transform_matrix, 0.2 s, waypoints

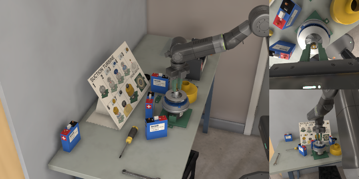R 598 -98 179, 0 0 -100, -77 -64 0, 21. Camera 635 1287 1129, 10 -82 -57, -99 -10 -3
matrix: 0.641 -0.767 -0.002 0.598 -0.767 -0.641 -0.001 -0.098 -0.001 0.003 -1.000 0.179; gripper: 0.021

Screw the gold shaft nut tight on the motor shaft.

matrix: 0.648 -0.762 -0.002 0.598 -0.762 -0.648 -0.001 -0.098 -0.001 0.002 -1.000 0.180
